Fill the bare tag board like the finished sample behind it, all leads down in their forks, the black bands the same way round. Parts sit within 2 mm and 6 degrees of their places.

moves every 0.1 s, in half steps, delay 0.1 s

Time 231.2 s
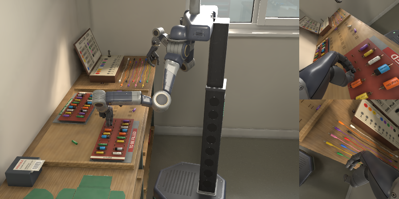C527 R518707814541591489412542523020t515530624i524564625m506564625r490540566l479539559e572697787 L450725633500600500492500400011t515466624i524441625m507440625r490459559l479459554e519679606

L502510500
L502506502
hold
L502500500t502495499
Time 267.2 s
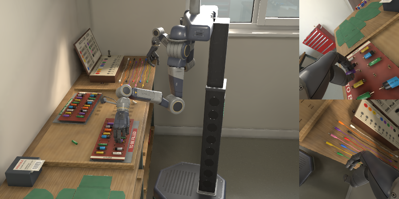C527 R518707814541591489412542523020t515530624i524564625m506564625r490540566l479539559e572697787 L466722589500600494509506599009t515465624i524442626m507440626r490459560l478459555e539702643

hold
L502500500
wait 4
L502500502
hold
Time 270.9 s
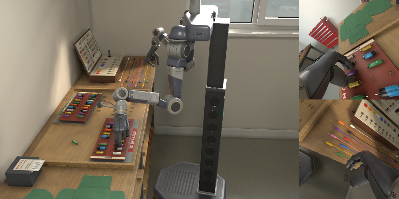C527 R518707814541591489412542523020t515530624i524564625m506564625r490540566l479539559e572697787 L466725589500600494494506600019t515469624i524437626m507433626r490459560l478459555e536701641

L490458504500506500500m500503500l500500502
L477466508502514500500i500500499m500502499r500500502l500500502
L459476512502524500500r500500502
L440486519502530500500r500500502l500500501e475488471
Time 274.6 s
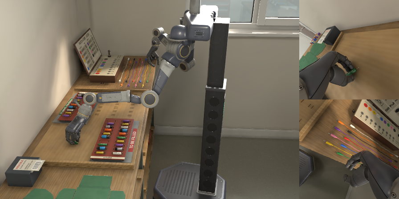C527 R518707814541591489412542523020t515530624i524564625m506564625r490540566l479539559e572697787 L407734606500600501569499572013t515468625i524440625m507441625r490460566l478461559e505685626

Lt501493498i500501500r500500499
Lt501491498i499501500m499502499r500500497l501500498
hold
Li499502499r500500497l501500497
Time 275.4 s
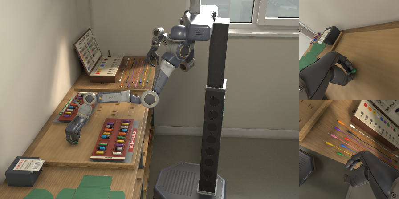C527 R518707814541591489412542523020t515530624i524564625m506564625r490540566l479539559e572697787 L407734606500600501569499572008t515465625i523442625m506443625r490460561l479461556e505685626

L502474498
L504460499
L507448503500504500500
L509442505500510500500
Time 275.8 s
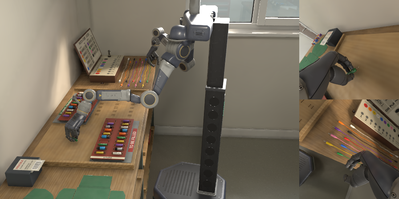C527 R518707814541591489412542523020t515530624i524564625m506564625r490540566l479539559e572697787 L407728606500600500570500572008t515465624i523441625m506442625r490459560l479460554e505685626

L511446508500520500500
L516456512500528500500t499495498r500499499l500500499
L521470519500534500500e524508484
L524480523500538500500
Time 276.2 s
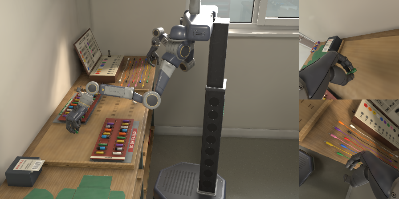C527 R518707814541591489412542523020t515530624i524564625m506564625r490540566l479539559e572697786 L410717608500600500581500559008t514465624i523441625m506442625r490459559l479460554e507686624

L526490524500538500500
L526496524502536500500
L526500524502536500500
L526500524500538500500
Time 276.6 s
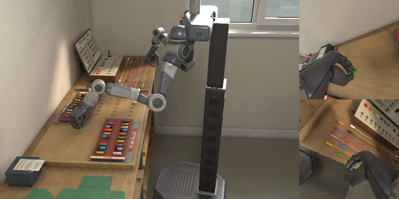C527 R518707814541591489412542523020t515530624i524564625m506564625r490540566l479539559e572697787 L415716614500600501594500534008t514465624i523442625m506442625r490458559l478460553e514688622

L526498522500538502500
L526498522500536502500
L526498524500536500500
L526500524500538498500
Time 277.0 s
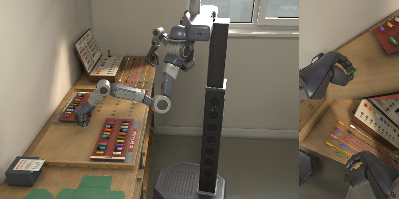C527 R518707814541591489412542523020t515530624i524564625m506564625r490540566l479539559e572697787 L420716619499600500600501506008t514465624i523442625m506442625r490458559l478460553e519691622

L526500522500538500500
L526500522502536500500e513498490
L526498524502536500500
L526498524500538500500
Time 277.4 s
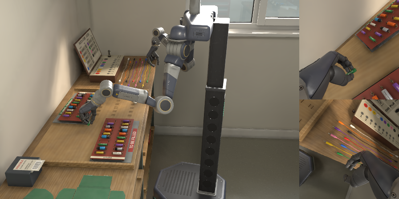C527 R518707814541591489412542523020t515530624i524564625m506564625r490540566l479539559e572697787 L426716624500600501598500478008t514465624i523442625m506442625r490458559l478460553e522692621

L526498524500538500500
L526498524500536500500
L526498524500536500500
L526500524500538500500
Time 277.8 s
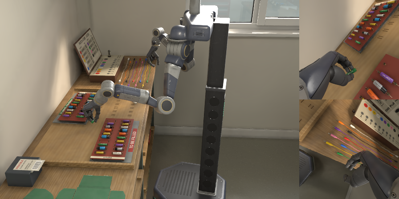C527 R518707814541591489412542523020t515530624i524564625m506564625r490540566l479539559e572697787 L431716630500600500587500452008t514465624i523442625m506442625r490458559l478460553e524691620

L526500522500538500500
L526498522502536500500
L526498522502536500500
L526498524500536500500
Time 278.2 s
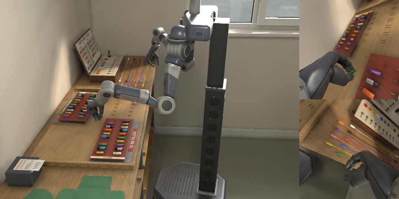C527 R518707814541591489412542523020t515530624i524564625m506564625r490540566l479539559e572697787 L436716635500600501570501429008t514465624i523442625m506442625r490458559l478460553e524691619

L526498524500538500500
L526500524500538500500e492490487
L526500524500536500500
L526498522500536500500
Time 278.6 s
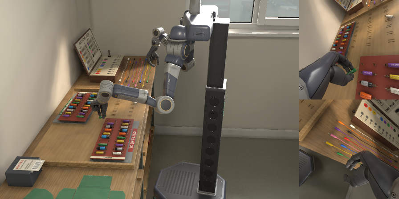C527 R518707814541591489412542523020t515530624i524564625m506564625r490540566l479539559e572697787 L441716640499600500547501412008t514465624i523442625m506442625r490458559l478460553e523690618

L524498525500536500500
L526500524500536500500
L526500524500538500500
L526500522500538498500
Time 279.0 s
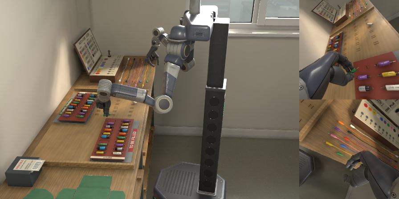C527 R518707814541591489412542523020t515530624i524564625m506564625r490540566l479539559e572697787 L447716646499600500521500402008t514465624i523442625m506442625r490458559l478460553e521688617

L521504519500534498500
L517510516502532500500
L512524512502524500500
L509532507500514500500
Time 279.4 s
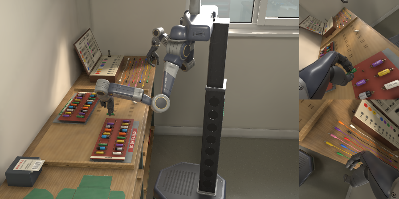C527 R518707814541591489412542523020t515530624i524564625m506564625r490540566l479539559e572697787 L451718650500600501495501400008t514465624i523442625m506442625r490458559l478460553e518687616

L507528503
L504516501
L502506500500500500500
hold
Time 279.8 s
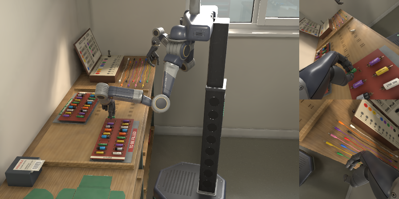C527 R518707814541591489412542523020t515530624i524564625m506564625r490540566l479539559e572697787 L451723650500600501492501400008t514465624i523442625m506442625r490458559l478460553e519688617

hold
L500504498500504500500
L500510498500508500500t500495499m500504498
L502516500
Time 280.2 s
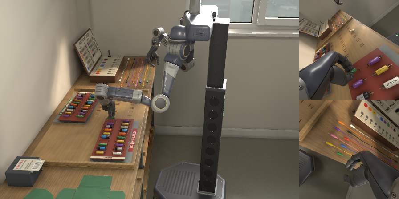C527 R518707814541591489412542523020t515530624i524564625m506564625r490540566l479539559e572697787 L451724650500600501489501401008t514465624i523442625m506442625r490458559l478460553e518688617

L502516500e502498498
L502514500
L502510498
L504508499
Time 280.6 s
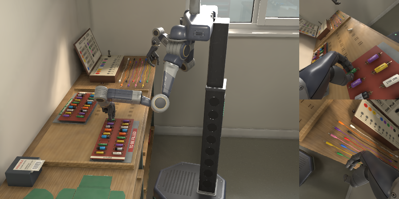C527 R518707814541591489412542523020t515530624i524564625m506564625r490540566l479539559e572697787 L451727650500600501488501401007t514465624i523442625m506443625r490458559l478460553e518687617

L502504500
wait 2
L502498500
hold
Lt500496499m500502499
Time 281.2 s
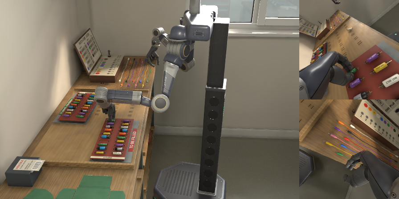C527 R518707814541591489412542523020t515530624i524564625m506564625r490540566l479539559e572697787 L451728650500600501488501401007t514465624i523442625m506443625r490458559l478460553e518688617

Lt500499500i500501500m500501500
Lt500501500i500499500m500499500
Lt500502500i500497500m500498500
Lt500503500i500496500m500497500
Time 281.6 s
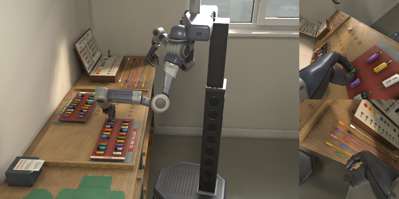C527 R518707814541591489412542523020t515530624i524564625m506564625r490540566l479539559e572697787 L451728650500600501488501401009t514466625i523441625m506442625r490458559l478460553e518688617

Li500497500
Li500499500m500497500r500500502l500500502
Lt501501500l500501504
hold
L502496500i501499501r500500502l501501504
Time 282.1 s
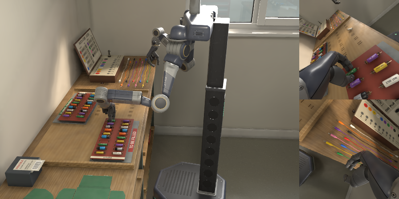C527 R518707814541591489412542523020t515530624i524564625m506564625r490540566l479539559e572697787 L451728650500600501488501401015t514469625i523438625m506438625r490458560l478460555e518688617

L502494498m500499501l500500502
L502490498r499500502
L502486500r499500502l500500501
L502474500
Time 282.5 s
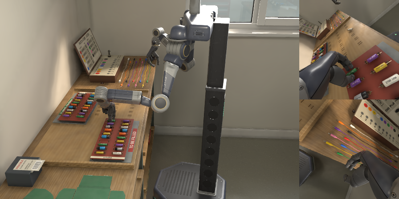C527 R518707814541591489412542523020t515530624i524564625m506564625r490540566l479539559e572697787 L451727650500600501488501401017t515469625i524437626m507437625r490458562l478461559e518688617

L502462500500502500500r500500502
L505458507500504500500
L511460519500508500500r500501501
L517468534500516500500r500501501
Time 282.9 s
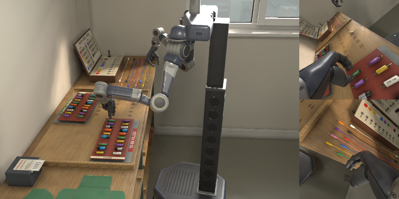C527 R518707814541591489412542523020t515530624i524564625m506564625r490540566l479539559e572697787 L451720651500600501486501401017t515469625i524437626m507437626r490458564l478461559e517686616

L524480551500524500500
L531490572500528500500r500501501e486502512
L538496585500528500500e485504519
L540500589500528500500e483506523
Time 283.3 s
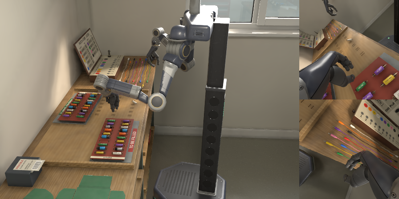C527 R518707814541591489412542523020t515530624i524564625m506564625r490540566l479539559e572697787 L456715662500600500471500404017t515469625i524437626m507437626r490459565l478461559e514686618

L540500591502530500500e478504526
L540498591502530500500
L540500591500530500500
L540506589500530500500
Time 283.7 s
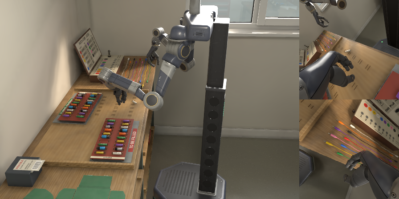C527 R518707814541591489412542523020t515530624i524564625m506564625r490540566l479539559e572697787 L463715679500600500452500412017t515469625i524437626m507437626r490460566l478461559e509687623

L540512589502528502500
L540524589502528502500
L540536587502530500500e467494546
L534540576500528500500e468490543
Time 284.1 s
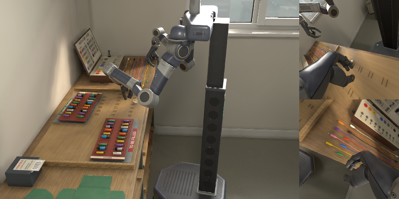C527 R518707814541591489412542523020t515530624i524564625m506564625r490540566l479539559e572697787 L472717699500600500434500425017t515469625i524437626m507437626r490460566l478461559e503687632

L525538559500524500500
L516528538502518500500
L511518521502510502500
L507508509502504502500
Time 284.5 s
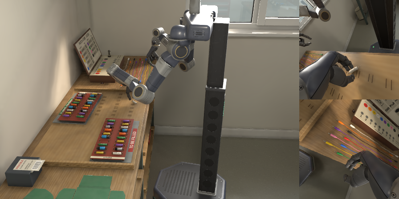C527 R518707815541591489412542523020t515530624i524564625m506564625r490540566l479539559e572697786 L478726715501600500419500441017t515469625i524437626m507437626r490460566l478461559e497685641

hold
hold
L500498498500500500500
hold
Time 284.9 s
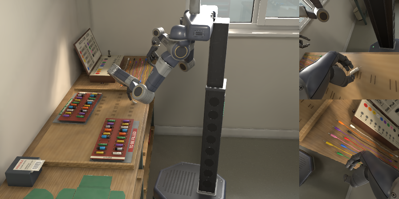C527 R518707814541591489412542523020t515530624i524564625m506564625r490540566l479539559e572697786 L479728717500600501418500442017t515469625i524437626m507437626r490460566l478461559e497686642

L502498498
L508500497
L512504496
L514508496
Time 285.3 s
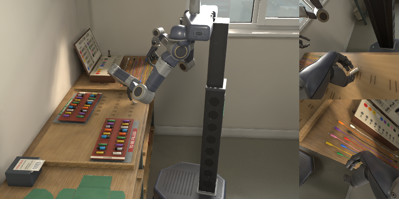C527 R518707815541591489412542523020t515530624i524564625m506564625r490540566l479539559e572697786 L479728717500600501418500442017t515469625i524437626m507437626r490460566l478461559e497686642

L514514496500502500500
L510522498
L504526499
L500522498
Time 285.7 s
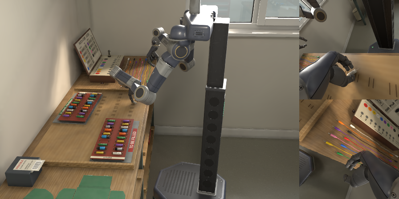C527 R518707814541591489412542523020t515530624i524564625m506564625r490540566l479539559e572697786 L482732716500600500418500443017t515469625i524437626m507437626r490460566l478461559e500687642

L502514498
hold
hold
Lt501500500
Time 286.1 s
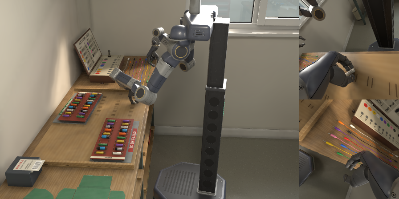C527 R518707814541591489412542523020t515530624i524564625m506564625r490540566l479539559e572696786 L482734716500600501418500443017t514469625i524437626m507437626r490460566l478461559e500688642

hold
Lt501495500i500506500m500505500
L502502498t501496499i499503499m500502499
Lt501493499i499504499m500503499r500500497l501499498
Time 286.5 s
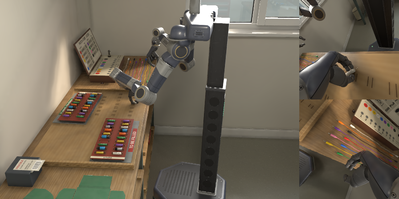C527 R518707814541591489412542523020t515530624i524564625m506564625r490540566l479539559e572697786 L482734716500600500418500443014t514469625i524439626m507439626r490460566l478461559e500688642

Lt501492498i499503499m500503499
Lr500500497l501500497
Lr500500497l500500498
Li500503499l500500498
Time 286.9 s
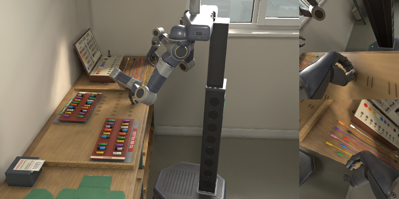C527 R518707814541591489412542523020t515530624i524564625m506564625r490540566l479539559e572697786 L482734716500600500418500443009t515465624i523441625m507441625r490460563l479460557e500688642

Lr500499497l500500498
Ll500499498
L502500500
hold
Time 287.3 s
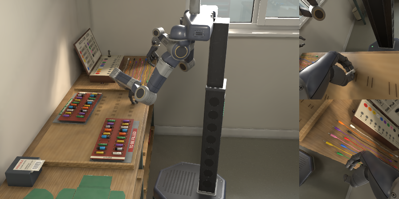C527 R518707814541591489412542523020t515530624i524564625m506564625r490540566l479539559e572697786 L482734716500600500418500443009t515465624i524442625m507441625r490459560l478460554e500688642

L502498498
L502492498
L502480498
L501470496
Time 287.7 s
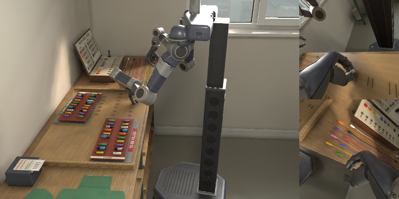C527 R518707814541591489412542523020t515530624i524564625m506564625r490540566l479539559e572697787 L482733716500600500418500443008t515465624i524442625m507441625r490459560l478459554e500688642

L498460490500496500500
L495454479500494500500
L492452459502490500500e503496469
L487454441502484498500
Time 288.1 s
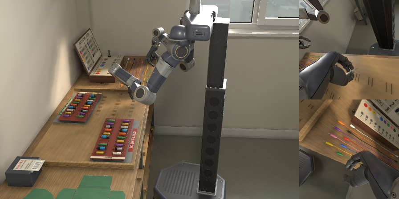C527 R518707815541591489412542523020t515530624i524564625m506564625r490540566l479539559e572697787 L481724713500600501420500440008t515465624i524442625m507441625r490459560l478459554e500687640

L479460420502480498500m499503499r500499499
L473466405502480498500e526494443
L472476399502480498500e519476424
L474486399502480498500e518468420
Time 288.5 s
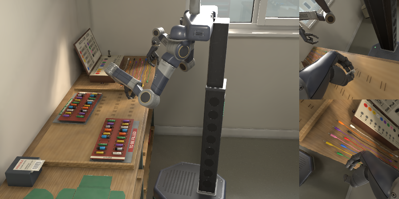C527 R518707814541591489412542523020t515530624i524564625m506564625r490540566l479539559e572697787 L476716695501600503429503429008t515465624i524442625m506442625r490458559l478459554e505687629

L472496399500480498500e523468426
L472500399500482498500e528476443
L472500399502480498500e528476447
L474500401502480498500e527472449
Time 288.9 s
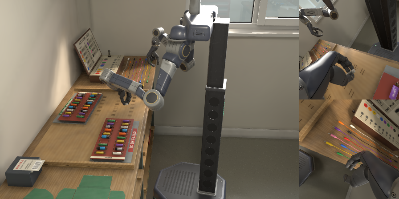C527 R518707814541591489412542523020t515530624i524564625m506564625r490540566l479539559e572697787 L469715673502600504441504419008t515465624i524442625m506442625r490458559l478459554e511681613

L474500399502480498500e524476460
L472500399502480498500e522482470
L472500399502480500500e516484475
L472500401500480500500e513482478
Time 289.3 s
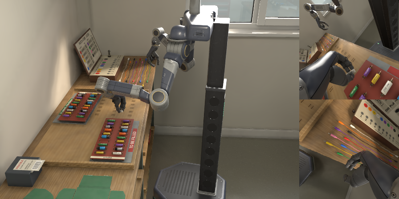C527 R518707814541591489412542523020t515530624i524564625m506564625r490540566l479539559e572697787 L463715651503600506454507411008t515465624i524442625m506442625r490458559l478459554e517676604

L474500401500480500500e505478479
L474498401502480500500
L472498401502480500500
L472500401500482500500
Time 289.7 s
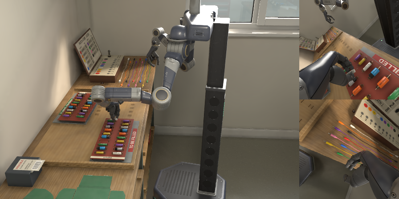C527 R518707814541591489412542523020t515530624i524564625m506564625r490540566l479539559e572697787 L457715629502600509469509405008t515465624i524442625m506442625r490458559l478459554e519672599

L474500401500482500500
L475500405502480500500e474462486
L477506419502480500500
L484512434500482500500
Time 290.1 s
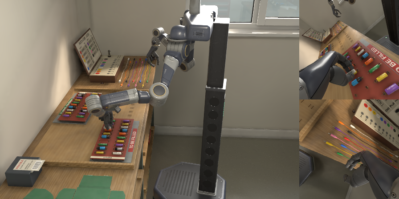C527 R518707814541591489412542523020t515530624i524564625m506564625r490540566l479539559e572697787 L451715608502599511483511402008t515465624i524442625m506442625r490458559l478459554e515665596

L491524457500488500500
L494534475500492500500
L498530490
L502518498
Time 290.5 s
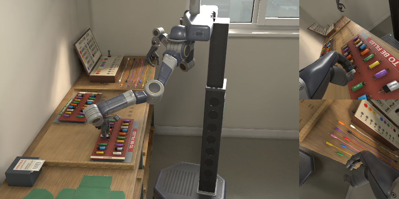C527 R518707814541591489412542523020t515530624i524564625m506564625r490540566l479539559e572697787 L448721599501599512492512401008t515465624i524442625m506442625r490458559l478459554e510662597

hold
hold
hold
hold
L498504500500502500500
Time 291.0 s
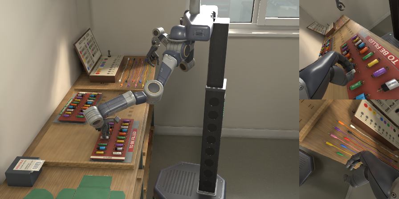C527 R518707814541591489412542523020t515530624i524564625m506564625r490540566l479539559e572697787 L449723599501599511492511401008t515465624i524442625m506442625r490458559l478459554e509662598

L496508501500504500500
L498512502
L500514502
L502514502
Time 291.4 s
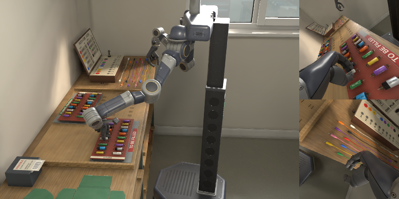C527 R518707814541591489412542523020t515530624i524564625m506564625r490540566l479539559e572697787 L448725599501599511490512401008t515465624i524442625m506442625r490458559l478459554e506662599

L502510500
L502506500
L502502502
hold
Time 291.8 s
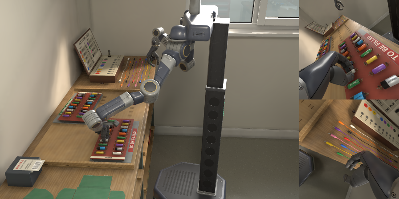C527 R518707814541591489412542523020t515530624i524564625m506564625r490540566l479539559e572697787 L448728599501599512490512401008t515465624i524442625m506442625r490458559l478459554e505662600

hold
hold
hold
Lt500497499m500501499
Lt500499500i500501500
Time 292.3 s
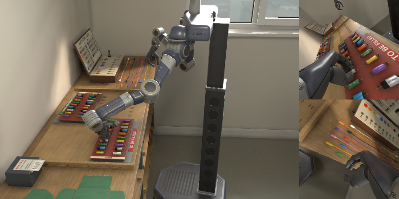C527 R518707814541591489412542523020t515530624i524564625m506564625r490540566l479539559e572697787 L448728599501599511490512401008t515465624i524442625m506442625r490458559l478459554e505662600

Lt500501500i500499500m500499500
Lt500502500i500497500m500498500
Lt500503500i500497500m500497501
Lt500502500m500498500
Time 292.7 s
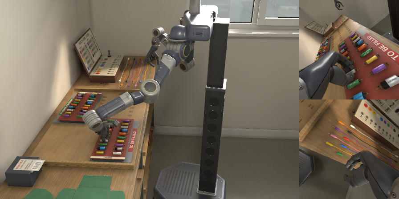C527 R518707814541591489412542523020t515530624i524564625m506564625r490540566l479539559e572697787 L448728599501599511490512401011t515466624i524440625m506441625r490458559l478459554e505662600

Li500498500m500497500r500501503l500501502
Lm500498500
hold
L502494500l501500501
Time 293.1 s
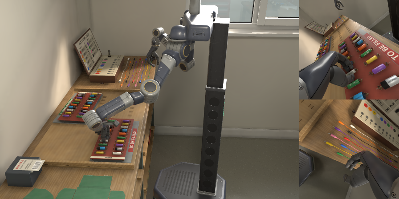C527 R518707814541591489412542523020t515530624i524564625m506564625r490540566l479539559e572697787 L448728599501599511490512401015t515468624i524438625m506438625r490459561l478460555e505662600

L502486500r500500501
L502474502t500501500r500500502l501500502
L502466502l500500502
L503462504498496500500r500500502
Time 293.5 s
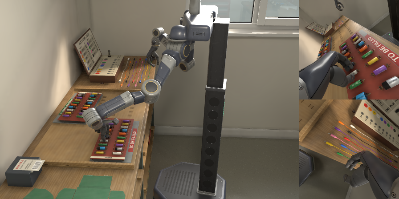C527 R518707814541591489412542523020t515530624i524564625m506564625r490540566l479539559e572697787 L447724599501599511490511401016t515468624i524438625m506438625r490459563l479460557e506662599

L501462506498490500500r500500502l500500502e526498482
L498472512498480500500e532506485
L495482517498470500500r500500502e537518490
L490490526498466500500
